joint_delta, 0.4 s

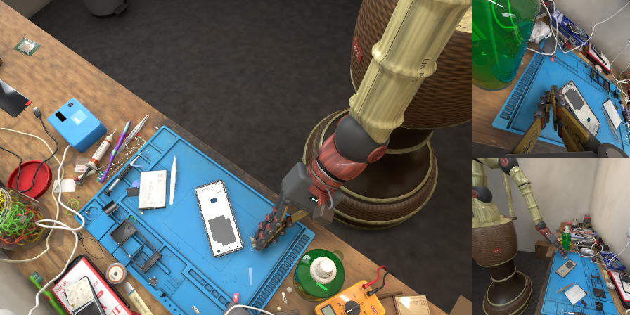R joints -48 6 89 66 -151 28 -59, 484 414 791, 63 36 -69, 78 -36 52, 2. Torso joints 266. Camera 487 560 1475, 5 -44 -90, -99 10 -10

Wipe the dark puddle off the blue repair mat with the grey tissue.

R504510494490499494497503
